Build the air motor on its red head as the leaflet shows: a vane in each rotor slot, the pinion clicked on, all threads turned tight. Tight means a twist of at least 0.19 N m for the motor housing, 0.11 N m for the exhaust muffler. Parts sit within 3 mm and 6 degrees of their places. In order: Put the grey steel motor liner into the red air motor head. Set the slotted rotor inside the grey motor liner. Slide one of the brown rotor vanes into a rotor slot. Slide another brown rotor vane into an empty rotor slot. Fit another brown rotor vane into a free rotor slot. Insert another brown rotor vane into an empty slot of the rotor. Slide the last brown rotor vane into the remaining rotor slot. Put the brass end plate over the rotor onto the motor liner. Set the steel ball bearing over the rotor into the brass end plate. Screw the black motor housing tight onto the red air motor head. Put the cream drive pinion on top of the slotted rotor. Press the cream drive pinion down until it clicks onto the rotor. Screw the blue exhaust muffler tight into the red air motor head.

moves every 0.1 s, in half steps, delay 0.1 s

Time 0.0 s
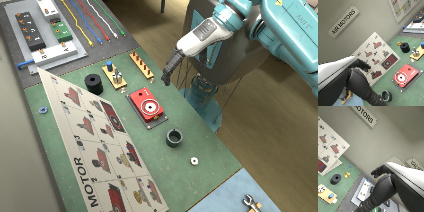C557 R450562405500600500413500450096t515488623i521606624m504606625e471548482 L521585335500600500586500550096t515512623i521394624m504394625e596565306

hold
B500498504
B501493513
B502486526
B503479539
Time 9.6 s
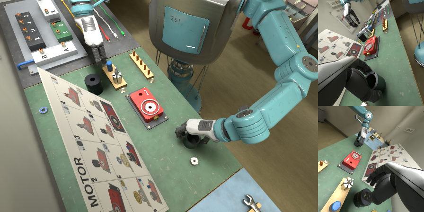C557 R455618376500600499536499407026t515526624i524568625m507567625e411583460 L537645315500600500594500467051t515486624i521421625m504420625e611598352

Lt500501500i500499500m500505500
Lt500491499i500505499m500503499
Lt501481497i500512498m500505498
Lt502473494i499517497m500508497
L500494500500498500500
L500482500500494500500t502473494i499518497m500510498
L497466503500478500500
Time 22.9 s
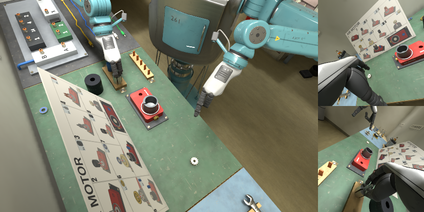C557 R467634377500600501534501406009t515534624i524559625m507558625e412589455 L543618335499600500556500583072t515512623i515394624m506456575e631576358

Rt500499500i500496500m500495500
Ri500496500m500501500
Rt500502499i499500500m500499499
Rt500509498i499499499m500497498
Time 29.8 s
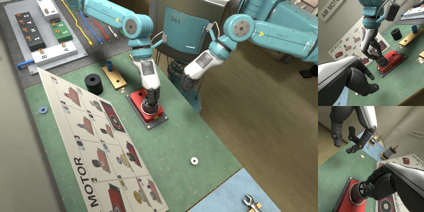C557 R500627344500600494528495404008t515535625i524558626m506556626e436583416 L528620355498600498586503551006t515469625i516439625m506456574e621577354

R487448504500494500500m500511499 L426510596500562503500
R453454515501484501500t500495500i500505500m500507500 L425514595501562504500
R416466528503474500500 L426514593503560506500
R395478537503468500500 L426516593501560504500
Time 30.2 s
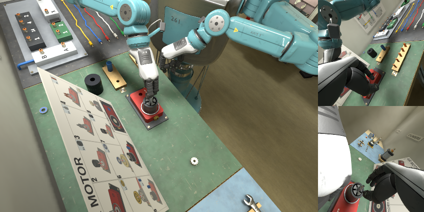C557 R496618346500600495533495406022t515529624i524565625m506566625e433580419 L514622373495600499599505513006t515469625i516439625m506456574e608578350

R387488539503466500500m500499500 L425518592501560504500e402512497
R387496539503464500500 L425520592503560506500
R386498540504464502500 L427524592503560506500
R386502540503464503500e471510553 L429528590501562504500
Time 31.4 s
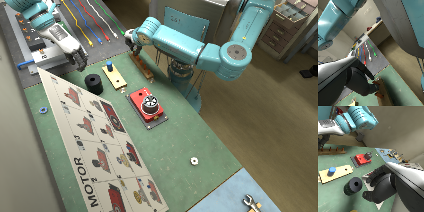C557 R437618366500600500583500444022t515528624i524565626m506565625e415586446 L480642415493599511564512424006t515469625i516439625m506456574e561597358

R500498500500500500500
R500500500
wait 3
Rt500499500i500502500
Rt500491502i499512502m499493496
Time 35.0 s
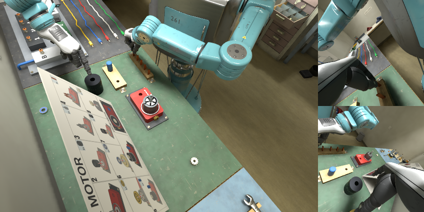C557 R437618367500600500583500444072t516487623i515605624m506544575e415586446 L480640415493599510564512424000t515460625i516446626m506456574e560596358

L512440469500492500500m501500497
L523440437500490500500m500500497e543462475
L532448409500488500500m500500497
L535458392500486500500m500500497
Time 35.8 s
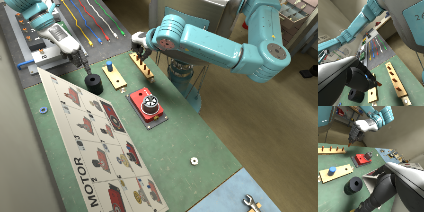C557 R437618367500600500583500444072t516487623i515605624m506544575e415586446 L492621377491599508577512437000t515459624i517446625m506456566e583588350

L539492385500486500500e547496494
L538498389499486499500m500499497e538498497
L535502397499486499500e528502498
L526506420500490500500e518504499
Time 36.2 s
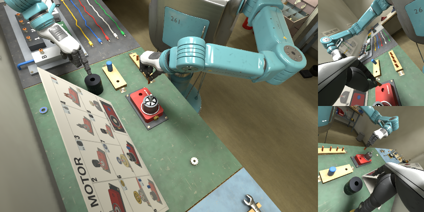C557 R437618367500600500583500444072t516487623i515605624m506544575e415586446 L500620354490599507583512445000t515459624i517446625m506455563e591588349

L518510447500494500500
L508508473
L502502493497498500500
hold
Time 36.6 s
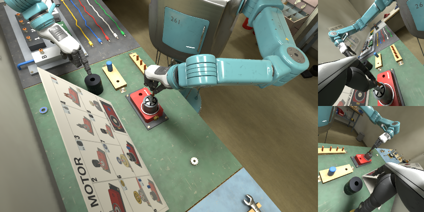C557 R437618367500600500583500444072t516487623i515605624m506544575e415586446 L503621346490599507584512448000t515459624i517446625m507455563e593589349

L500500500
hold
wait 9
Rt500509502i500491502 L500502500
Rt500514502i500485502 L499506499500498497500
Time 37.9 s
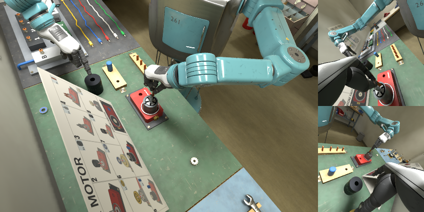C557 R437618367500600500583500444072t516487623i515605624m506544575e415586446 L503621346490599506585512448000t515459624i517446625m506455563e593589349

Rt500515500i500484497 L499510499499496496500
Rt500511495i500489492 L499510499499496496500
Rt499509490i500490485 L499508499
Rt500510484i500497492 L499508499
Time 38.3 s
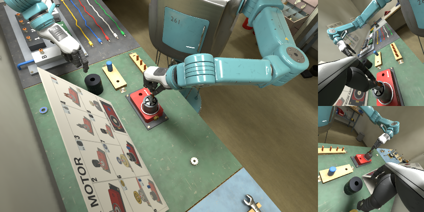C557 R437618367500600500583500444043t516506622i515585619m506544575e415586446 L503623346492600506586510450000t515459624i517446625m507455563e592589349

Rt499505491i500497493 L500510500
Rt500503495i500500499 L500512500
Rt499502501i500496498m500500499 L500512500
Rt500501498i500499497 L500512500
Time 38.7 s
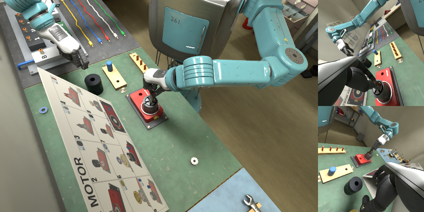C557 R437618367500600500583500444034t515513610i515581611m506544575e415586446 L502625346492600506586510450000t515459624i517446625m506455563e592590349

Rt500502500i500498500 L500512500
Rt500505499i500496500m500500497 L500512500
Rt500499501i500500499m500500501 L500512500
Rt500501500i500498498m500499500 L500512500
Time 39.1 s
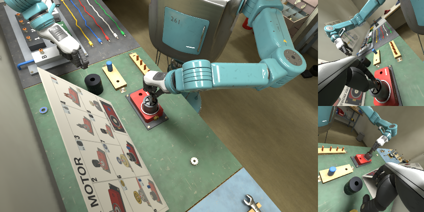C557 R437618367500600500583500444028t515517610i516577610m506544572e415586446 L502628346492600506586510450000t515459624i517446625m506455563e592591349

Rt501504499i501495498m500500497 L500512500
Rt501506498i501494498m500500497 L500508500
Rt500498498i499504500m500500502
Rt500495499 Lt502491497
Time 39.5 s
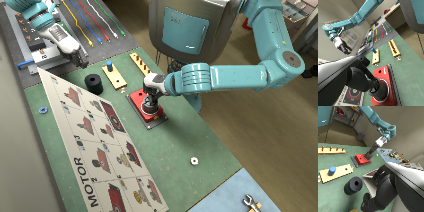C557 R437618367500600500583500444023t516520609i517572607m506543571e415586446 L502630346492600506586510450000t515459624i517446625m506455563e593592349

Ri499506501
Lt502492497
Lt500496499i500504499
L500500500500502500500t499500500i500499500
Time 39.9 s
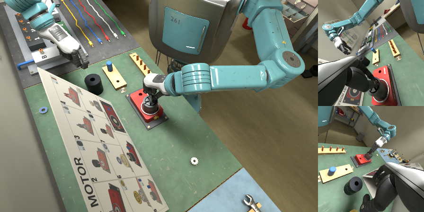C557 R437618367500600500583500444031t516515608i516579608m506543574e415586446 L502630346492600506586510450000t516459624i517446625m507455563e593592349

Lt500501500
L500498500500502500500t500501500i500498500
L499488501t500502500i500498500
L498476504t500503500i500497500
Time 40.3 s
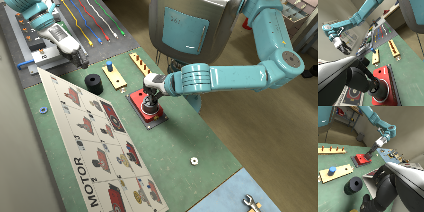C557 R437618367500600500583500444031t516515608i516579609m506543574e415586446 L502630346492600506585510449000t515461624i517444625m507455563e592592349

L494472525500502500500t500506500i499495500m500500502
L483476558500506500500t500506500m500501507e494482500
L474486586500512500500m500501505e484488501
R500500500 L471498603501516501500i499499500m500502505e477500502
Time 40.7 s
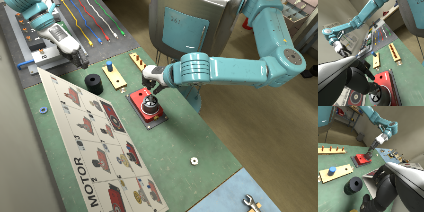C557 R437618367500600500583500444031t516515608i516579609m506543574e415586446 L500624354492600506584509446004t515467624i516439625m507456567e590589349

L469510610501516501500m500502504e469506502
L469516613501516501500e460506505
L469520613501518501500m500500502e455508508
L469522613503518500500m500499502e447510512
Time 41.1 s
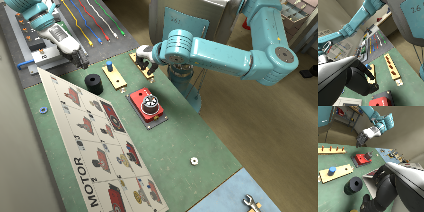C557 R437618366500600500583500444031t516515608i516579609m506543574e415586446 L493626378493599507576510436005t515468624i515439625m507458572e582590350

L469528610503516500500e442514514
L468532605501516501500e440516519
L473538590501516501500m500499501e446520519
L480540569501512501500
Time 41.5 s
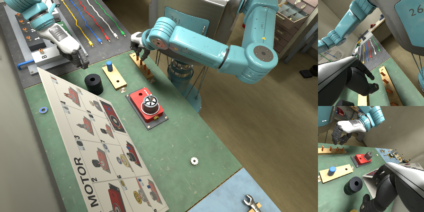C557 R437618366500600500583500444031t516515608i516579609m506543574e415586446 L487633401493599509568511427005t515468624i515439625m507457573e569593354

L489542541501508501500
L497538517
L500528503
hold
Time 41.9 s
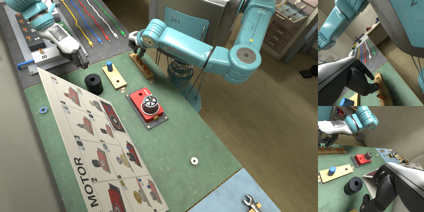C557 R437618367500600500583500444031t516515608i516579609m506543574e415586446 L485641409493599510564512424006t515468624i515439625m507457574e566598356

hold
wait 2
Lt500496500i500503500
Lt500495500i501505500
Lt500495500i501505500
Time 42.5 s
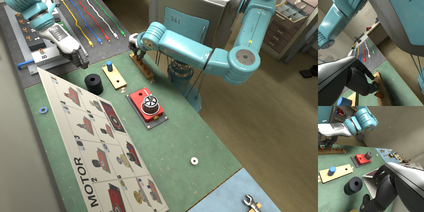C557 R437618367500600500583500444031t516515608i516579609m506543574e415586446 L485642409493599510564512424003t515466625i516440626m507457574e567598356

Lt500495500i501505500
Lt500495500i501505500
Lt500495500i501505500
L500498500t500499499i500502499
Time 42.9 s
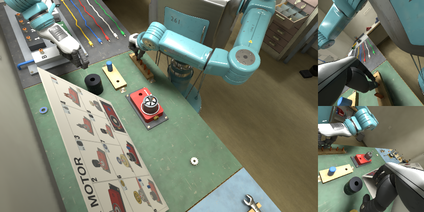C557 R437618367500600500583500444031t516515608i516579609m506543574e415586446 L485642409493599510564512424000t515461625i517445626m507457574e567598356

L500484500t500495498i500506498m500500499
L500468500500496500500t501491496i501509496m500500497
L502452496500478500500
L505440487500458500500t501491497i502509497m500500497
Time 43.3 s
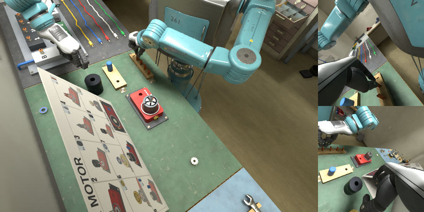C557 R437618367500600500583500444031t516515608i516579609m506543574e415586446 L484639409493599510565512425000t515460624i516447626m507457573e567596355

L509434475500444500500m500500497e540428481
L514434459500438500500m500500497e546424484
L517442445500436500500m500500497
L520452437501434501500
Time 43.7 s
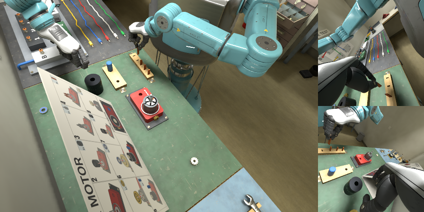C557 R437618367500600500583500444031t516515608i516579609m506543574e415586446 L487623402489599505590512459000t515460624i517447626m507456568e577580351

L521462430501434501500m500500497
L521470427501434499500
L521478424501434499500m500500497
L523482423500434500500
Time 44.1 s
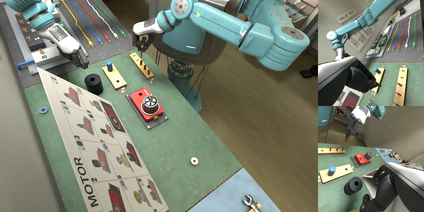C557 R437618367500600500583500444031t516515608i516579609m506543574e415586446 L491616386488599501599512507000t515460624i517447626m507456565e585573350

L524488421500434500500e518478502
L523492420500432500500m500499499e507476504
L521498421499434499500
L521502421499434499500
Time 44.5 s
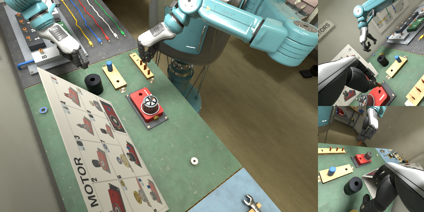C557 R437618367500600500583500444031t516515608i516579609m506543574e415586446 L496613371488599496587512548000t515460624i517447626m507456563e588570350

L523508420500434500500
L523512423500434500500
L521520427499436499500
L517526434499440499500e474504502
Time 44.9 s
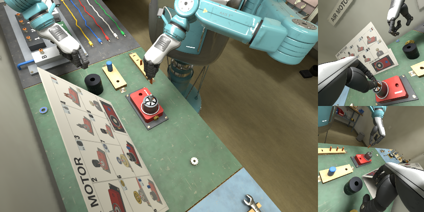C557 R437618367500600500583500444031t516515608i516579609m506543574e415586446 L501615351493599491549512586000t515460624i517447626m507455563e585570351

L511530454499454499500
L508528473497468500500
L504518490497484500500
hold
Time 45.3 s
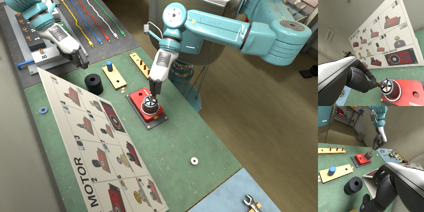C557 R437618367500600500583500444031t516515608i516579609m506543574e415586446 L504621343496599488520513597000t515460624i517447626m507455563e581572351

L499500501500500500500
hold
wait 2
L499502501500498500500t502491497
L499506501501494501500
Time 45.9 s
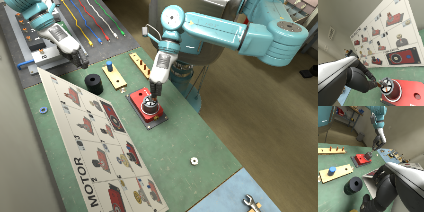C557 R437618367500600500583500444031t516515608i516579609m506543574e415586446 L504621343496599488519513597000t515460624i517447626m507455563e580572351

L497510503501492501500
L499510501501494501500
L500510500
L500510500
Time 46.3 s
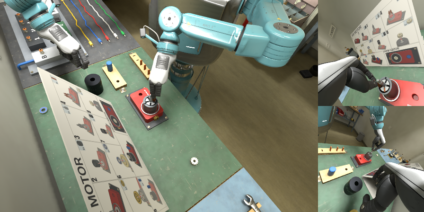C557 R437618367500600500583500444031t516515608i516579609m506543574e415586446 L503623343496599488515512598000t516460624i517447626m507455563e579573351

L500510500
L500512500
L500512500
L500512500
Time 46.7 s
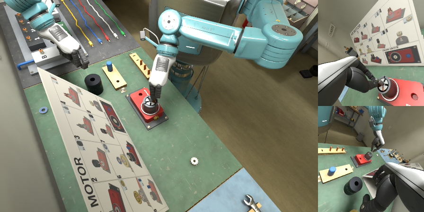C557 R437618367500600500583500444031t516515608i516579609m506543574e415586446 L503625343496599488515512598000t516460624i517447626m507455563e579575351

L500512500
L500512500
L500512500
L500512500
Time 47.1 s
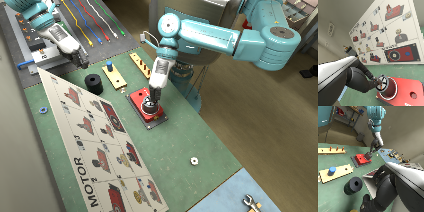C557 R437618367500600500583500444031t516515608i516579609m506543574e415586446 L503628343496599488515512598000t516460624i517447626m507455563e579577351

L500510500
L500506500
hold
hold
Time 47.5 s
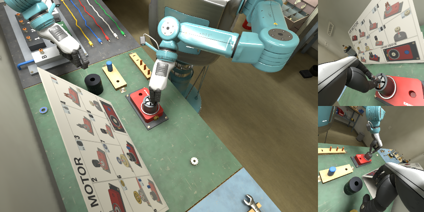C557 R437618367500600500583500444031t516515608i516579609m506543574e415586446 L504630343496599488515512598000t516460624i517447626m507455563e579577351

Lt502493498i501507497
L500500500500502500500t501497499i500503499
L500498500t500501500i500499500
L500496500500502500500t500501500i500499500
L500484500500500500500t500502500i500498500e501484501
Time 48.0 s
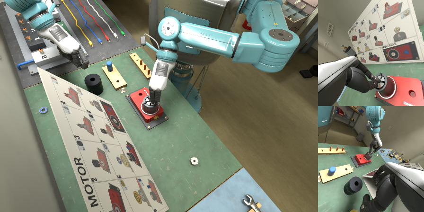C557 R437618367500600500583500444031t516515608i516579609m506543574e415586446 L504630343496599488516512598000t516462624i517445626m507455563e579577351

L500468500500498500500t500502500i500498500
L500448500500502500500t500505500i499494500m500500501
L498436504500510500500t500505500i499494500m500500504
L494446525500534500500i499495500m500501504
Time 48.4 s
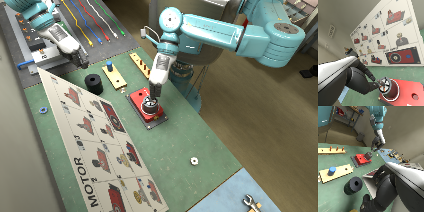C557 R437618367500600500583500444031t516515608i516579609m506543574e415586446 L503619343495599488519512598003t516466624i517441626m507456564e580572351

L488466548500556500500i499498500m500501507e534482498
L486486561500566500500m499500504e540492495
L484498568500568500500m499499504
L483508569500568500500m500500502
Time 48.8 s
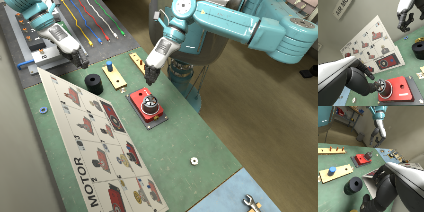C557 R437618367500600500583500444031t516515608i516579609m506543574e415586446 L501615354491599491555513583005t516467624i516439626m506456570e586569351

L482512568501568499500m500500502
L483516566501568499500m500500502
L483516566501568501500m500500502e511516497
L483520566501568501500e504514499
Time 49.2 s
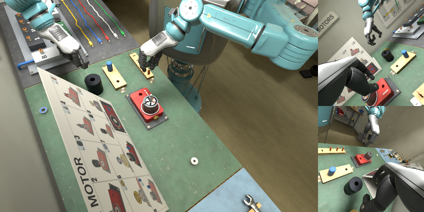C557 R437618367500600500583500444031t516515608i516579609m506543574e415586446 L497618368489599496588512546005t516468624i516439626m506456573e590573350

L483522563500568500500
L483524563500568500500
L483526563501568499500
L483528563501568499500
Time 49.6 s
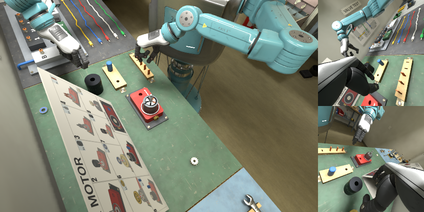C557 R437618367500600500583500444031t516515608i516579609m506543574e415586446 L493622383488599502599512497005t516468624i516439626m506456574e590577349

L483532560501568501500
L483538558501570501500
L485544553500568500500
L488550542499566501500
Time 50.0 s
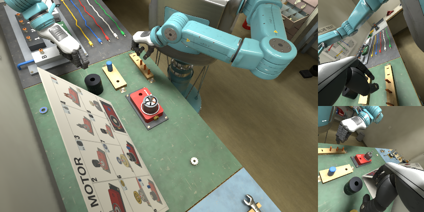C557 R437618367500600500583500444031t516515608i516579609m506543574e415586446 L490630396491599508585512449005t516468624i516439626m506456574e581584350

L492554530499558501500
L497548514500536500500
L498538504
L500522500
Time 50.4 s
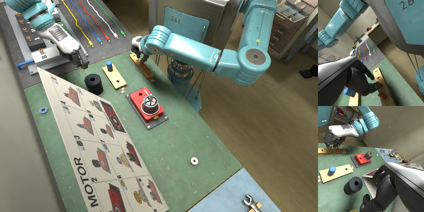C557 R437618366500600500583500444031t516515608i516579609m506543574e415586446 L488640401494599511563512424005t516468624i516439626m506456574e572596353

L500508500499500501500e501496499
hold
hold
hold
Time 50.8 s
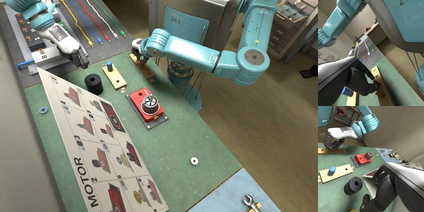C557 R437618367500600500583500444031t516515608i516579609m506543574e415586446 L488642401493599511563512424005t516468624i516439626m506456574e572596353

Lt499496500i500506500
L501498501
Lt500495500i501506500
Lt500496500i501506500
Lt500496500i501505499
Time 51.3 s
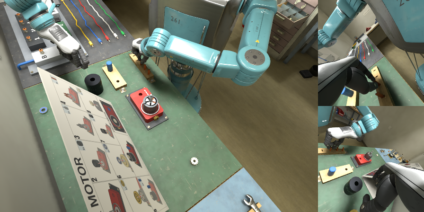C557 R437618367500600500583500444031t516515608i516579609m506543574e415586446 L488642402493599510563512424000t515463624i516445626m506456574e572596353

L500498500t500496500
L500484500t500498499i500504499
L501464499t501494498i501507498m500500498
L503442500500496500500t501491496i502511496m500500497
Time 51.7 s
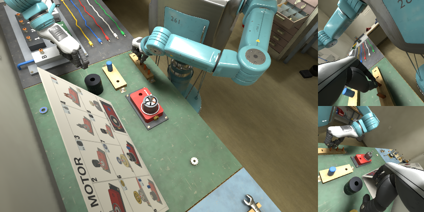C557 R437618367500600500583500444031t516515608i516579609m506543574e415586446 L488638401493599510563512424000t515462624i516447626m506456573e572594353

L509426497500490500500t501491497m500500497
L533414488500478500500t501490497m500500497e546438484
L561410477501470499500m500500497e578432480
L584420464501466499500m500500497e606442484
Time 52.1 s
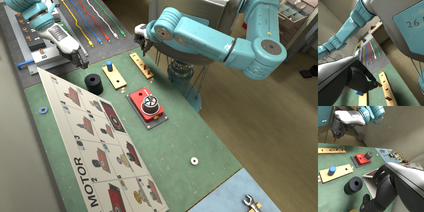C557 R436618367500600500583500444031t516515608i516579609m506543574e415586446 L493623400492599509572512431000t515461624i517448625m506456570e576586351

L596438452500466500500e623458493
L595452440500466500500t501491497m500500497e630472503
L589462425501466499500e624484514
L571474407501464499500
